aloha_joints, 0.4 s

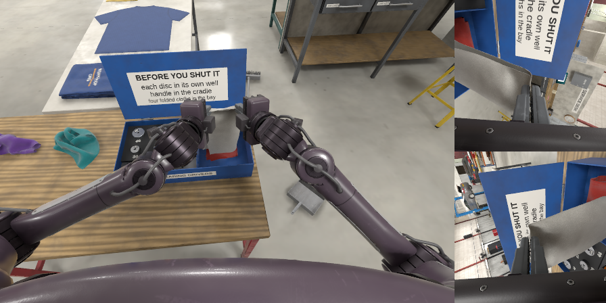R joints 14 30 -36 124 -6 -54 -44, 552 -36 330, 84 35 -42, -43 -4 -90, 2. L joints 29 41 -59 126 18 -63 -40, 544 56 329, 89 -20 -42, 44 4 90, 2. Torso joints 911. Base. Head 0 56. Camera 126 0 749, 56 0 -83, 0 -100 0
[0.508, 0.719, -1.031, 2.194, 0.317, -1.094, -0.691, 0.02, 0.241, 0.515, -0.629, 2.157, -0.108, -0.945, -0.769, 0.02, 0.911, 0.000, 0.000, 0.000, -0.001, 0.979]

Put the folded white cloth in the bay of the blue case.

[0.377, 0.633, -0.872, 2.086, 0.068, -1.063, -0.576, 0.03, 0.225, 0.450, -0.579, 2.032, -0.274, -0.935, -0.682, 0.02, 0.911, 0.000, 0.000, 0.000, -0.001, 0.979]
